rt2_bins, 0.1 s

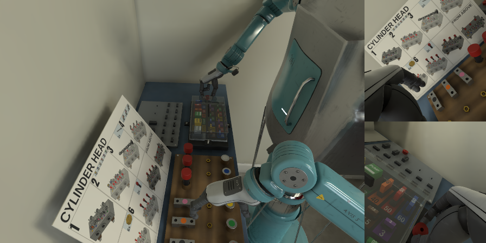R 326 -360 48, 0 17 -98, 100 0 0, 11, tips 15 29 125, 15 64 126, 7 45 65. L 306 274 147, -3 0 -100, -100 0 3, 96, tips 15 12 123, 21 -106 124, 4 -106 125. Base. Camera 374 547 647, 6 -76 -64, -100 -8 0

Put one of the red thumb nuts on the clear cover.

0 128 128 127 128 128 128 255 128 128 128 128 128 128 128 128 128 128 128 128 128 128 128 0 128 128 128 128 128 128 128 128 128 128 128 128
